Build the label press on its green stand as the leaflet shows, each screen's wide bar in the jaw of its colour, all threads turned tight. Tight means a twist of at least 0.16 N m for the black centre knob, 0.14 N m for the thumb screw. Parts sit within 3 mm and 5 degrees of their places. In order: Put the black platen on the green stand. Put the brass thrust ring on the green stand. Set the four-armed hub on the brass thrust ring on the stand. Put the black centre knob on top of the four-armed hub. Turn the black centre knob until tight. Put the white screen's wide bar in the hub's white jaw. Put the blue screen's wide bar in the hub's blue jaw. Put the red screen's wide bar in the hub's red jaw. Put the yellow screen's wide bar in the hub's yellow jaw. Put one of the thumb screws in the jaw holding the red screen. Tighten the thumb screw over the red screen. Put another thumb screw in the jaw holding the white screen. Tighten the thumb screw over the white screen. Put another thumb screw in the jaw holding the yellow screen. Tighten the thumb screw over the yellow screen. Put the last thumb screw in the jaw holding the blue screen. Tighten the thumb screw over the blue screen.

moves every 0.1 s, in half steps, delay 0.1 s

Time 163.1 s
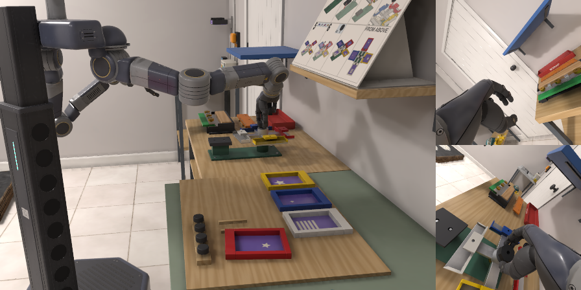C518 R539600628500600500499500600032t514524624i524571625m506571625r490540565l479539559e477554557 L431588738550577540430563465027t515474624i524432625m506432625r490460566l478461560e329612685

R498496498502588500500t502511498i499494499m500493498r500500497l501501497e469480445
R498498500502584500500t502511498i499493499m500492498r500500497
R496498500500580498500r500500497l500500498
R496498500500576498500t501508499i499495499m500495499r500500497l500500498
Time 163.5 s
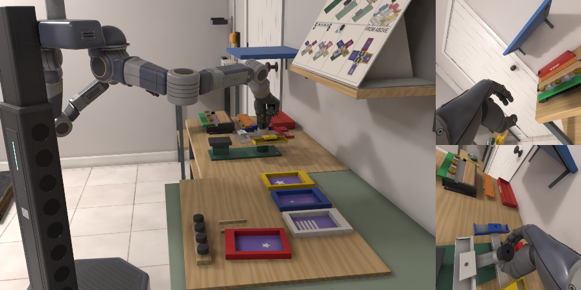C518 R539600628500600500559500581031t515525624i524571625m506570625r490540561l479540555e472548548 L431588738550577540431563465027t515474624i524432625m506432625r490460566l478461560e329611685

R498498500500576500500t501509498m500494498l500500498
R498498500502576500500t501508498m500495498r500501497l500501498
R498498500502580500500l500501498
R498498500500588500500
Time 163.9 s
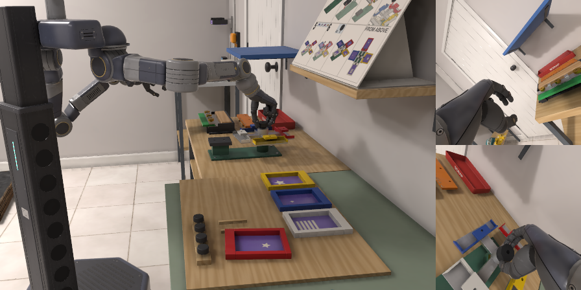C518 R538600628500600500593500537032t515524624i524571625m506570625r490541558l479540553e475542551 L431588738550577540430563465027t515474624i524432625m506432625r490460566l478461560e329611685

R498498500500594500500m500495499r500501499l500501499
R500498500500598500500e542496580
R500498500500598500500
R500496498500598500500t501511498r500501499
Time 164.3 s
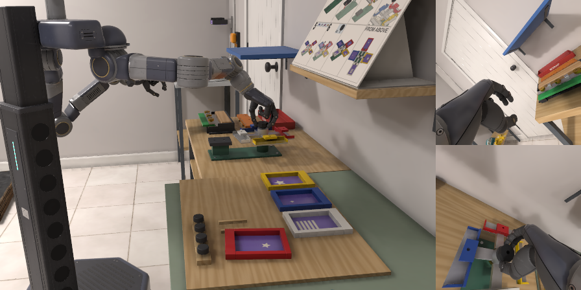C518 R538600628500600500595500468032t515523624i523570625m506569625r490542557l478541551e483542566 L431588738550577540431563465027t515474624i524432625m506432625r490460566l478461560e329612685

R498498498500586500500t501508499i500497500m500497499e527506585
R498498498498552500500t500502500i500499500m500499500r499500500 Le500498500
R498496498500516500500t501499500i500501500m500501500r500499501
R498498498500488500500t501498500i500503500m500503500
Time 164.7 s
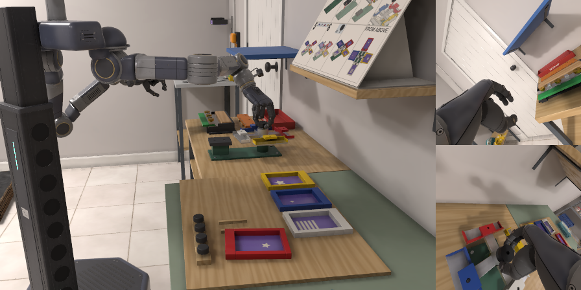C518 R538600628500600499568499427033t514522624i524570625m506570626r490542556l478541551e486542577 L431588738550577540431563465027t515474624i524432625m506432625r490460566l478461560e329611685

R498500498500464500500t501497500i500504500m500504500
R498498500500430500500t500496500i500506500m500507500r500500501l500500501
R498498500500404500500i500504500r500500502e469496411
R496498498500394500500r500499506l501498505
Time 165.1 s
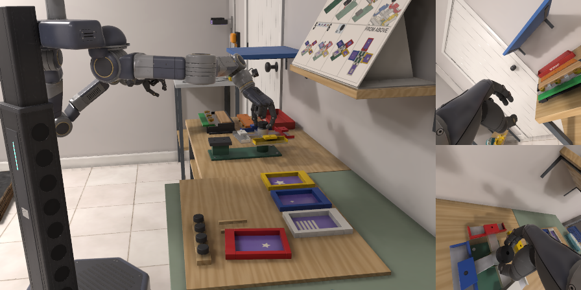C518 R539600628500600499590500457042t515518624i524576625m506575625r490541557l478541552e483541565 L431588738550577540430563465027t515474624i524432625m506432625r490460566l478461560e329611685

R496498498502394500500i500501500r500499504l500499503e458504417
R496498500502404500500e462492432
R498498500502412500500r500500502l501499503
R500496500502418500500e478508468
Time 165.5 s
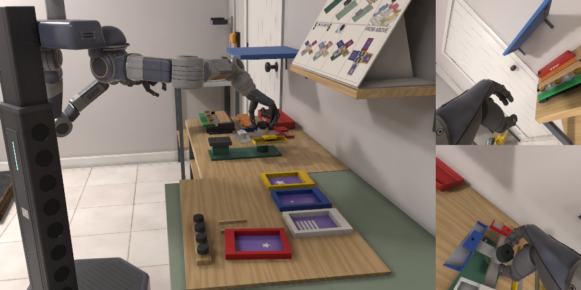C518 R538600628500600499596500529046t515516624i524577625m506577625r490540562l478540555e474541550 L431588738550577540431563465027t515474624i524432625m506432625r490460566l478461560e329612685

R500496500502422500500r500500502l501499503
R498496498502426500500r500500502l500500502
R498498498500424500500r500500502
R498498500500422498500
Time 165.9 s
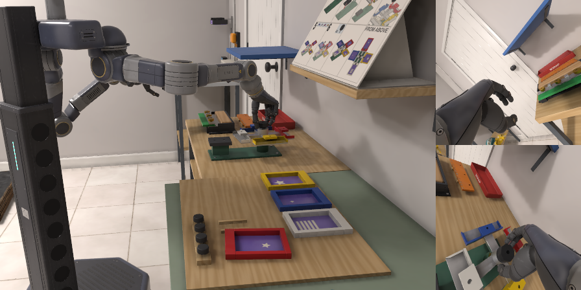C518 R538600628500600500564500577046t515516624i524577625m506577625r490540565l479539559e473548548 L431588738550577540430563465027t515474624i524432625m506432625r490460566l478461560e329612685

R498498500500418498500t500505500i500496500m500496500
R498500500500410500500i500495500m500495500
R498500500500406500500t500505500i500495500m500495500
R496498500500436500500t500505500i500501500m500495500
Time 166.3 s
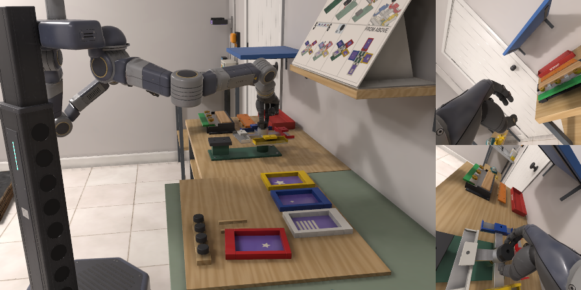C518 R539600628500600500506500600038t515520625i524573625m506573625r490540566l479539559e479554560 L431588738550577540430563465027t515474624i524432625m506432625r490460566l478461560e329612685

R496496500500474498500t500504500i500502500m500499500
Rt500505500
Rt500503499i500497500m500498499
R498498498500506500500t501507498i500494499m500494498r500500498l500500499
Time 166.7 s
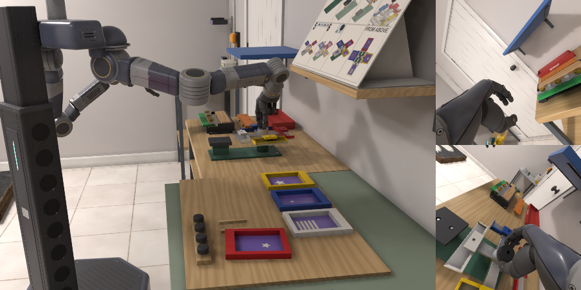C518 R539600628500600501486499599035t515524625i524575625m506573626r490540566l479539559e480553563 L431588738550577540431563465027t515474624i524432625m506432625r490460566l478461560e329612685

R498498498500536500500t501510497i499493499m500491497r500500497l501500497e484500468
R498498498498572500500t501511498i499494499
R496498498500588500500t501510498m500493498r500500497l501501497e464490436
R496496498502588498500t501511498r500500497l500500497
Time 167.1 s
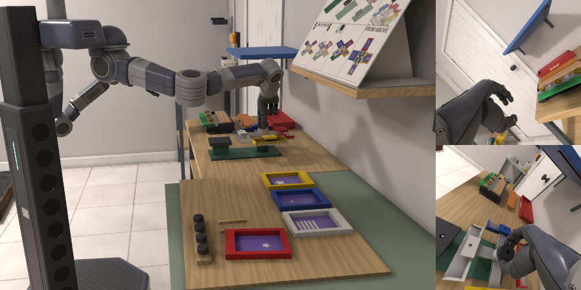C518 R539600628500600500521500598031t514525624i524572625m506571625r491540563l479539557e475553553 L431588738550577540430563465027t515474624i524432625m506432625r490460566l478461560e329611685

R496496498500582498500
R498498500500578500500t502511498r500500497l500500498
R498498500500576500500i499494499l500501498
R498496500500576498500t502509498i500495499r499501497
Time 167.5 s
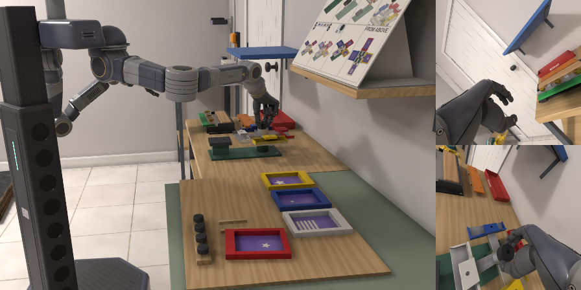C518 R538600628500600500573500569031t515525624i524572625m506570625r491540559l479539554e473545547 L431588738550577540430563465027t515474624i524432625m506432625r490460566l478461560e329611685

R498498500500576498500t501507499i500496500m500495499l500501498
R498498500502582500500
R498498500502590500500i499497499r500501499l500501499
R498498500500596500500t501508498l500501499e541494570
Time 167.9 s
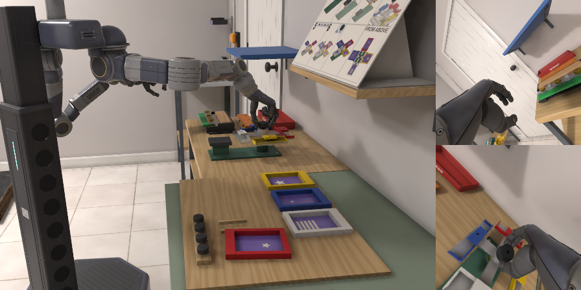C518 R538600628500600500599500516031t515524624i524571626m506570625r490541557l479541552e477542554 L431588738550577540431563465027t515474624i524432625m506432625r490460566l478461560e329611685

R500498500500596500500t501510498i499496499r500502499
R500498500500596500500t502511497m500495498
R500498500500598500500t502513497e534504597
R500498500500578500500t501507499i500498500m500498500
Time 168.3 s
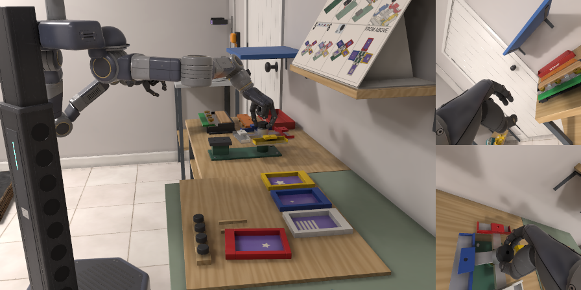C518 R538600628500600500585500448031t514523624i524570625m506569625r490543556l478542551e485543572 L431588738550577540431563465027t515474624i524432625m506432625r490460566l478461560e329612686

R500498500498540500500t501500500i500501500m500500501r500499500
R500498498500506500500t501499500i500502500m500502500
R498498498500482500500t501498500i500504500m500503500
R498498498500454500500t501497500i500505500m500504500
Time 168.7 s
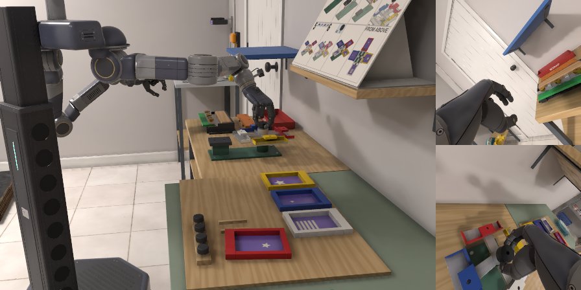C518 R538600628500600499571499429035t513521624i524572625m506570625r490542556l478542551e486543575 L431588738550577540431563465027t515474624i524432625m506432625r490460566l478461560e329612686

R500500500500422502500t501495500i500505500m500506500r500499502l500499501e477492426
R498500498500400502500i500503500m500505500r500499504l500499503
R496498498502392500500l501497504e459498408
R496498500502396500500r500499506l501499505
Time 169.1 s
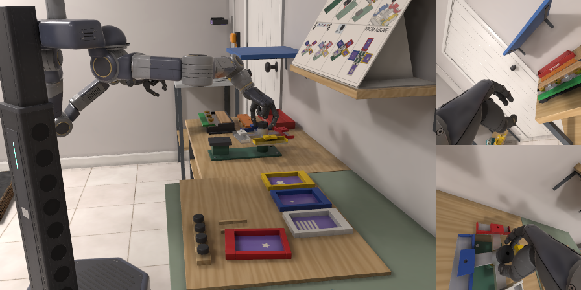C518 R539601628500600499598500482045t515517624i524577625m506576625r490541559l478540553e479542558 L431588738550577540431563465027t515474624i524432625m506432625r490460566l478461560e329611685

R496496500502406500500e464492440
R496498500502412500500r500500504l500500503
R498496500502418500500r500500502
R500496500502424500500r500500502l500500502
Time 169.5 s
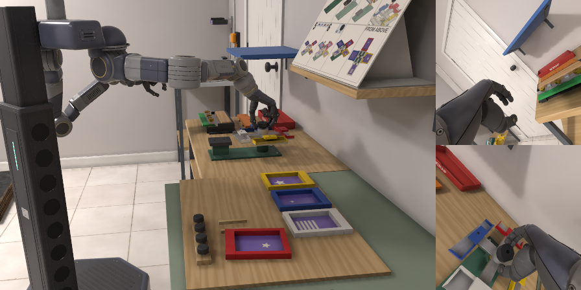C518 R538601628500600499587501549046t515516624i524577625m506577625r490540564l479539557e473543548 L431588738550577540430563465027t515474624i524432625m506432625r490460566l478461560e329612685

R500498500502426500500e496534498
R500498498502422500500
R498498500500420498500
R496498500500416498500t500505500i500495500m500495500
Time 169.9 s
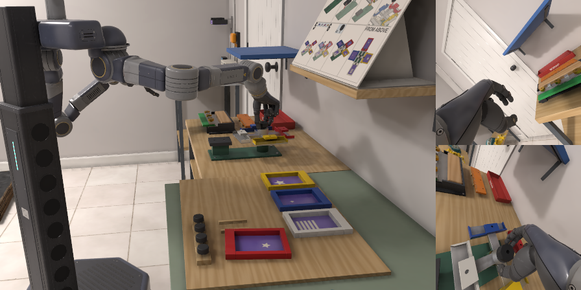C518 R539600628500600500547500588046t515516624i524577625m506577625r490540566l478539559e474551550 L431588738550577540430563465027t515474624i524432625m506432625r490460566l478461560e329612685

R498498500500406500500
R498498500500414500500t500505500i500495500m500495500
R496498500500452498500t500505500i500501500m500495500
R496498498500486498500t500504500i500502500m500499500
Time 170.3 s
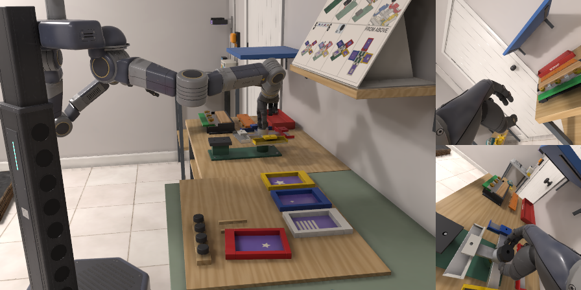C518 R539600628500600501488499599036t515521625i524572625m506572625r490540566l478539559e480553563 L431588738550577540430563465027t515474624i524432625m506432625r490460566l478461560e329612685

Rt500504500
Rt500502499i500498500m500497499
R498498498500516500500t501508498i499494499m500493498r500501499l501500499
R498498498498552500500t502516496i499490498m500488496r500500497l501500497e476500455
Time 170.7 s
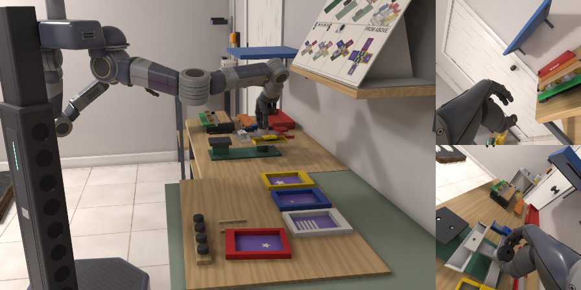C518 R539600628500600501487499599034t515524624i524573625m506572626r490540566l478539559e480554561 L431588738550577540431563465027t515474624i524432625m506432625r490460566l478461560e329612685

R496498498498582500500t503524493i499488497m500486495
R496496498500590498500r500500497e464484438
R496496498502586498500t503523493i498488498m500486496r500500497l500500498
R496496500502582500500r500500497l500501498
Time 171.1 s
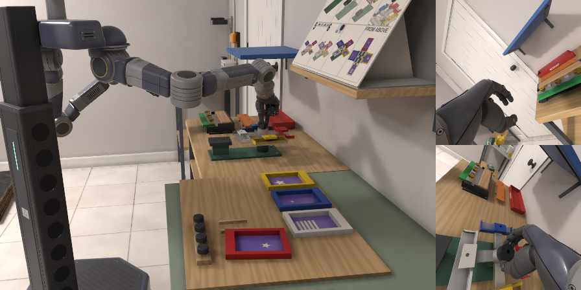C518 R539601628500600499543500590030t514526624i524571625m506570625r490540562l479539556e473551549 L431588738550577540431563465027t515474624i524432625m506432625r490460566l478461560e329611685

R496496500500578500500m499486495r500500497l500501498
R496498500500576498500t504523493r500500497l500501498
R498498500500576498500
R498498500500578500500t503517496i499491498m500490497r500501498l500501498
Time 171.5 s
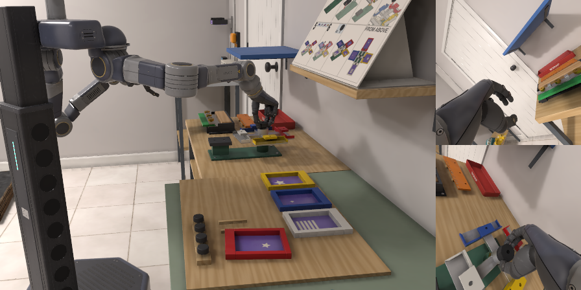C518 R538601628501600499585500552030t515525624i523571625m505569625r491540559l479541553e473543548 L431588738550577540431563465027t515474624i524432625m506432625r490460566l478461560e329611685

R498498500500586500500t502516496i499492498m501491497l500501498
R498498500500594500500
R500498500500598500500t501518495i499491498r499501499e542500578
R500498500500598500500t502521494i499490498m500489496e541496588
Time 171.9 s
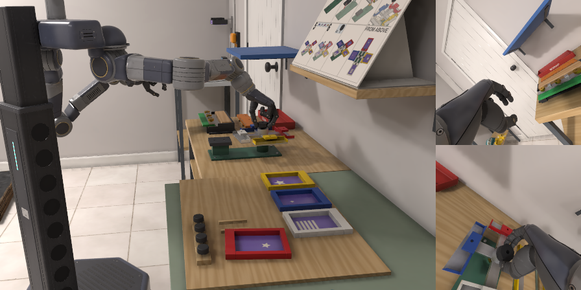C518 R538601628500600499599500490030t515525624i524571625m506569625r491541557l478542551e481543561 L431588738550577540430563465027t515474624i524432625m506432625r490460566l478461560e329611685

R500498500500598498500t502524493m499488496r499501499
R500498500500594498500t502520494i499492498m499490497
R500498500500564500500t501508498i499497499m500497499
R500498498500528500500t501499500i500501500m501501500e508496531
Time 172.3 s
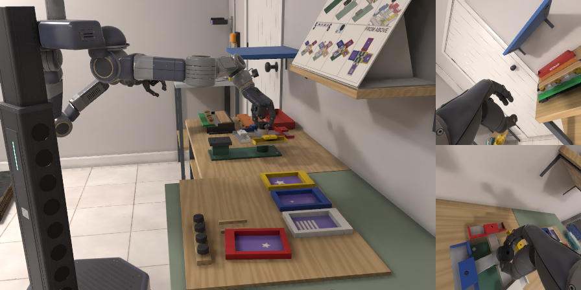C518 R538601628500600499570499429030t513524624i524570625m506569625r490542556l478542551e486545577 L431588738550577540431563465027t515474624i524432625m506432625r490460566l478461560e329612685

R500498498500496500500t502498500i500503500m501502500 Le500498500
R500496498500472500500t502498500i500504500m500503500
R500498498502440502500t501497500i500505500m500504500
R498500498500410502500t501494500i500505500m500507500r500500502l500499501
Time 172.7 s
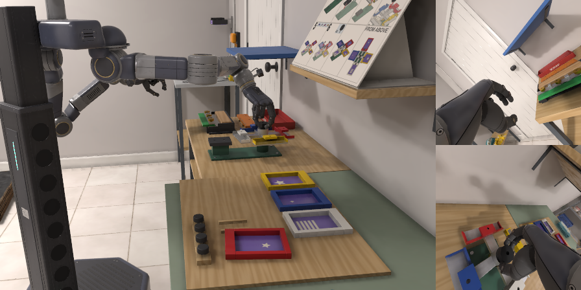C518 R539600628500600499577499436037t515520624i524573625m506572625r490542556l478542551e485543572 L431588738550577540431563465027t515474624i524432625m506432625r490460566l478461560e329611685

R496500498500394500500i500503500m500505500r500499506l501498505e462494402
R496498498502390500500t500497500r500500505l500499504
R496496500502398500500r500499503l500499503e459496424
R496498500502410500500t500501500r500500502l500500502e467494448
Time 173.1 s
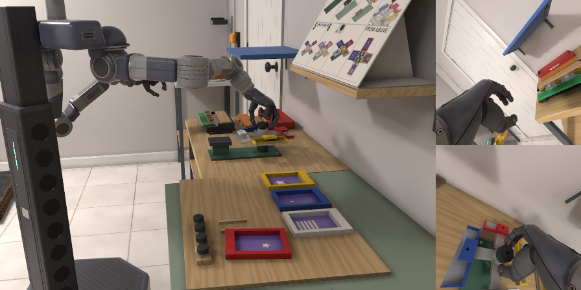C518 R539601628500600499600500507047t515515624i524577625m506577625r490541561l478540555e477542553 L431588738550577540431563465027t515474624i524432625m506432625r490460566l478461560e329612685

R496498500502416500500r500500502
R498498500502422500500r500500502l501500502
R500496500502426500500r500500502
R500496500502426500500r500500502l500500502
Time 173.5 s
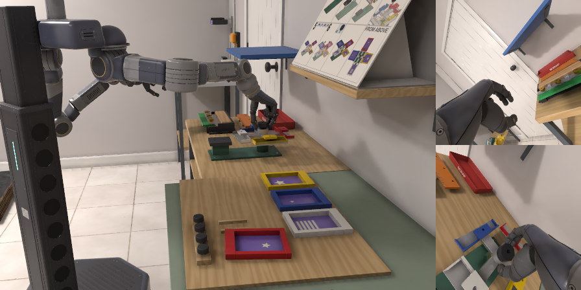C518 R538601628500600499578500563046t515516624i524577625m506577625r490541564l478540557e472545547 L431588738550577540430563465027t515474624i524432625m506432625r490460566l478461560e329611685

R498498498502424500500
R498498500500422498500l500500501
R498498500500416498500t500505500i500496500m500495500r500499501l501499501
R498500500500406500500
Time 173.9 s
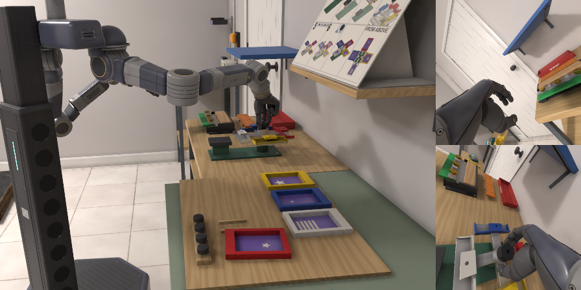C518 R539600628500600500531500595046t515516624i524577625m506577625r490541565l478540559e475554553 L431588738550577540430563465027t515474624i524432625m506432625r490460566l478461560e329611685

R498498500500418500500t500505500i500496500m500495500
R496496500500456498500t500504500i500496500
Rt500504500i500496500m500500499
Rt500504500i500496500m500501500
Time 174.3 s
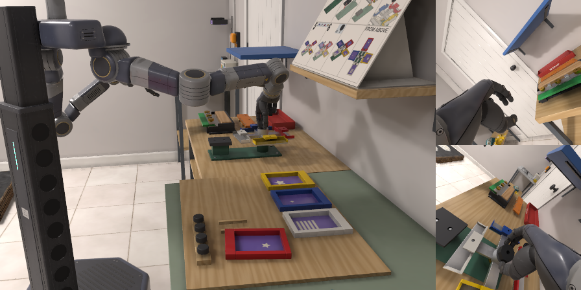C518 R539600628500600501486499599035t515522624i524572625m506572626r490540566l479539560e480554563 L431588738550577540430563465027t515474624i524432625m506432625r490460566l478461560e329611685

R498498496500500500500i500499500m500497499
Rt501512497i499493499m500491498r500500498l500501498
Rt502520494i498488497m500486496r500500497l501500497
R498498498498520500500t502523493i498486497m499486496r500500497l501500497
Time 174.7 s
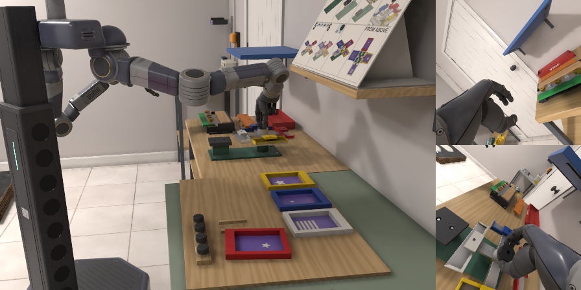C518 R539600628500600501486499599032t515525624i524572626m506572625r490540565l479539559e480554563 L431588738550577540431563465027t515474624i524432625m506432625r490460566l478461560e329611685

R498498498498558500500t502524492i498486496m499485495r500500497l501500497e474500449
R498498496500584498500r500500497
R498498496500588498500r500500497l500500498e467486442
R498498498500586498500t503523493r500500497l500500498
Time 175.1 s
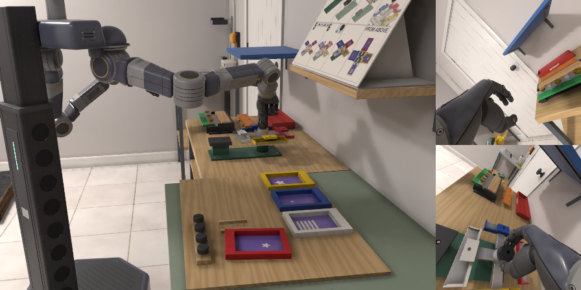C518 R538601628500600500529500596030t515526624i524571625m506571625r490540561l479539555e474553551 L431588738550577540431563465027t515474624i524432625m506432625r490460566l478461560e329611685

R498498498500582498500e486456471
R498498498502578500500r500501497l500501498e497466488
R498498498502578500500
R498498500500580500500
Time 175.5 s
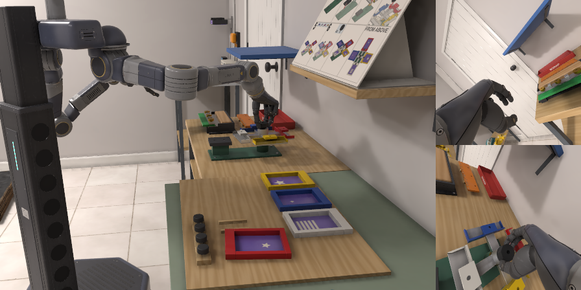C518 R538601628500600500578500562030t515525624i524571625m506570625r490540558l479540553e473546548 L431588738550577540431563465027t515474624i524432625m506432625r490460566l478461560e329611685

R498498500500580500500t502523493m500487496r500501499l500501499
R498498500500588500500e532486546
R498498500500594500500
R500498498500580498500t501523493r500501499l500501499
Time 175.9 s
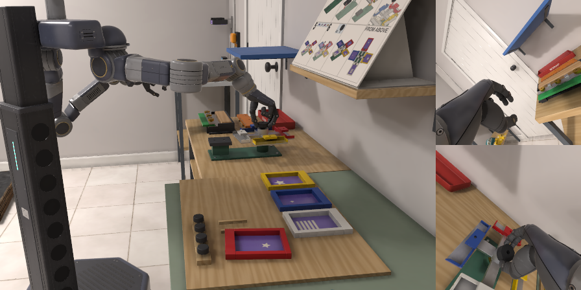C518 R538601628500600500600500504030t515525624i524571625m506570625r490541557l478541552e479543557 L431588738550577540431563465027t515474624i524432625m506432625r490460566l478461560e329611685

R500498498500560498500e527496555
R500498498500550500500
R500498498500548500500t504525492i499488497r499501499
R500498498500546500500
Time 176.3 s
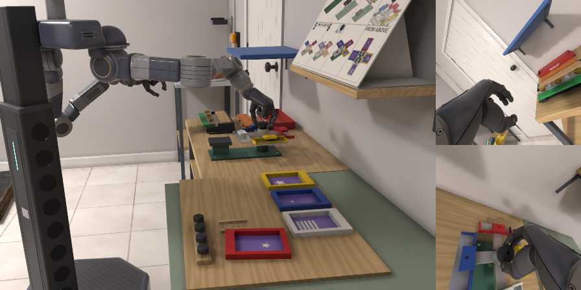C518 R538601628501600500592499460029t512525624i524569625m506569625r490542556l478542551e483543567 L431588738550577540431563465027t515474624i524432625m506432625r490460566l478461560e329611685

R498498496500546502500t507525492m500489496e516498548
R498498496500548502500
R500498498500546500500t510525492
R500498498500530500500
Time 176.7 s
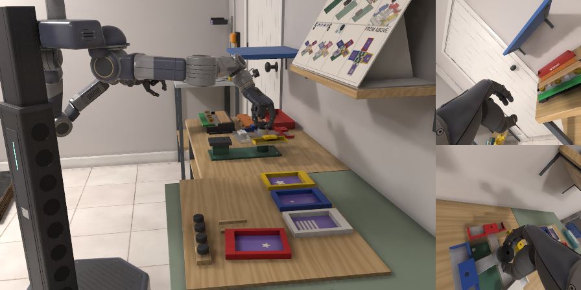C518 R538601628500600499573500432028t509525624i525568625m506568625r490543556l478542551e486544576 L431588738550577540431563465027t515474624i524432625m506432625r490460566l478461560e329611685

Rt513525492i497489497
hold
hold
R500498498500510500500t514528491i497487497m499488496
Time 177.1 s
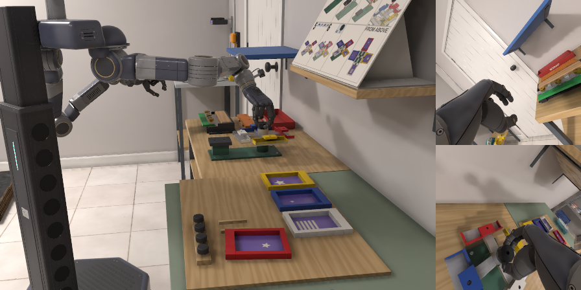C518 R538601628500600499567499426028t509525624i525568625m506568625r490543556l478542551e486544578 L431588738550577540431563465027t515474624i524432625m506432625r490460566l478461560e329611685

R500498498500518500500t515530489i497486496m499487495
R500498498502520500500t515531489
R500498498502518500500t515531489
R500498498500512500500
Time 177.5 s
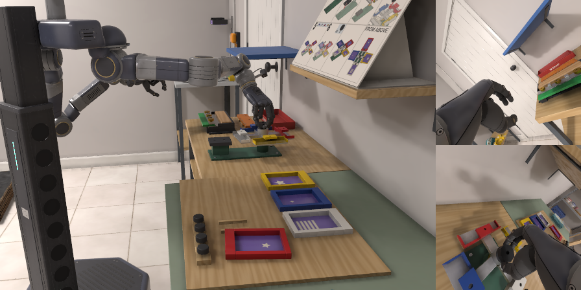C518 R538601628500600499559499419028t510525624i524568625m505568625r490543556l478542551e487545581 L431588738550577540431563465027t515474624i524432625m506432625r490460566l478461560e329611685

hold
Rt517531489
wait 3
Rt514524493i497489497m500491497 L498498500
Rt505508499i499496499m500497499
